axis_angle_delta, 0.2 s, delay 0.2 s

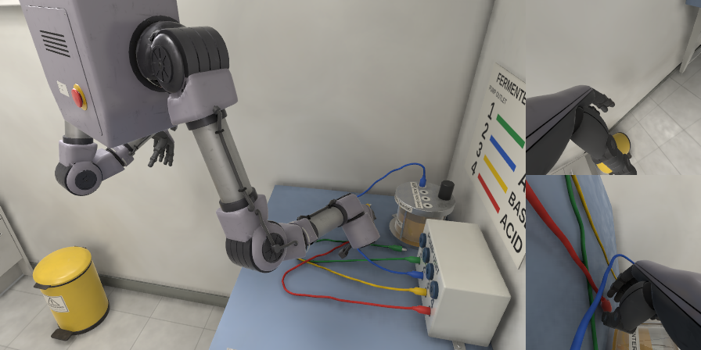R 510 -348 22, 66 -21 -72, 46 87 17, 25, tips 15 27 125, 22 67 126, 5 67 125, -11 40 66, -27 37 59. L 211 307 154, -47 -2 -88, -78 -47 42, 96, tips 15 12 123, 26 -105 124, 5 -106 125, -16 -106 122, -40 -102 103. Base. Camera -289 -712 713, 61 62 -50, 70 -72 -4

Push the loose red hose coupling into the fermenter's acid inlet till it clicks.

right position: 0.0 0.0 -0.6; rotation: -0.39 -0.92 -0.03 2.3; gripper: 1.6; thumb: 0.0 0.5 0.0; index: -0.1 -0.6 0.0; middle: 0.0 -0.4 0.0; ring: 0.0 0.0 0.0; little: 0.0 0.0 0.0
left position: 0.0 0.0 0.0
base: 0.0 0.0 0.0
